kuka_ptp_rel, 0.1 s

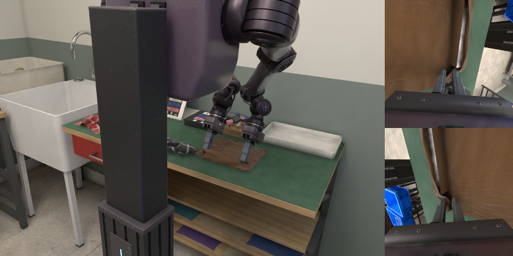R joints 70 -13 -138 33 -71 48 47, 415 -43 848, -54 -2 -84, 84 3 -54, 13. L joints 72 6 -124 49 -73 32 45, 408 122 847, -54 -2 -84, -84 -3 54, 13. Torso joints 874. Base. Camera -565 -488 1404, 76 53 -38, 58 -81 2

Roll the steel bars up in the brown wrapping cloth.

R: PTP_REL {A1 0.29, A2 0.58, A3 1.07, A4 0.88, A5 -0.17, A6 -1.16, A7 0.07}
L: PTP_REL {A1 0.18, A2 0.29, A3 0.24, A4 0.56, A5 0.07, A6 -0.40, A7 0.28}
